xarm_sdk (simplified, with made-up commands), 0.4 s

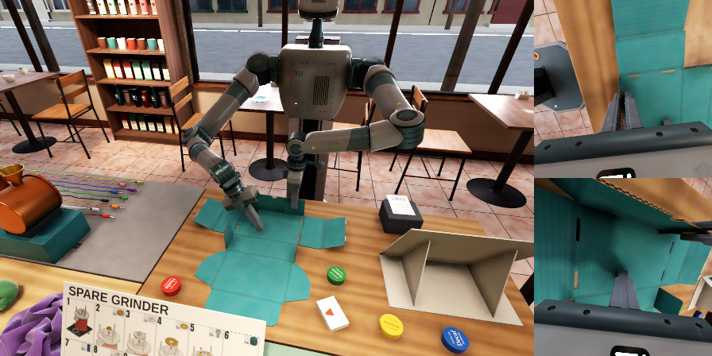R 620 -127 17, 1 48 -88, 0 88 48, 0. L 512 -12 57, 1 0 -100, 100 -2 1, 10. Base. Camera 1375 63 756, -81 -17 -56, -20 98 -1
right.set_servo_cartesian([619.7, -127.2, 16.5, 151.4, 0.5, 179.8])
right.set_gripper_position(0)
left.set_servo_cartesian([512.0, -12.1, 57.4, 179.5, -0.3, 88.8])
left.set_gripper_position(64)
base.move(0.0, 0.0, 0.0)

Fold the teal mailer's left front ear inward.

right.set_servo_cartesian([617.4, -126.1, 3.6, 151.8, -0.1, 179.9])
right.set_gripper_position(2)
left.set_servo_cartesian([509.4, -12.1, 56.7, 180.2, -0.1, 88.6])
left.set_gripper_position(0)
base.move(-0.1, 0.1, 0.0)
